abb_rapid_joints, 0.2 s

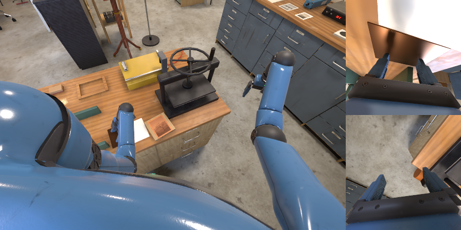R joints 0 48 64 0 -112 0, 682 -218 225, 0 0 -100, 0 100 0, 94. L joints 31 3 86 -32 -103 111, 299 476 -10, -46 32 -83, -57 -82 0, 69. Torso joints 742. Camera 92 20 822, 48 18 -86, 35 -94 0
T_ROB_R: MoveAbsJ [0.0,48.1,64.2,0.0,-112.4,-0.2], vmax, fine, tool0;
T_ROB_R: g_MoveTo 94.0;
T_ROB_L: MoveAbsJ [30.5,3.2,85.8,-31.6,-102.5,111.1], vmax, fine, tool0;
T_ROB_L: g_MoveTo 69.3;
Set_torso [741.9];

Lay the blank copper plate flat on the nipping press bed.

T_ROB_R: MoveAbsJ [-0.2,48.4,63.9,-0.2,-112.4,0.0], vmax, fine, tool0;
T_ROB_L: MoveAbsJ [30.2,-1.2,88.4,-30.7,-101.9,112.2], vmax, fine, tool0;
T_ROB_L: g_MoveTo 71.2;
Set_torso [740.6];
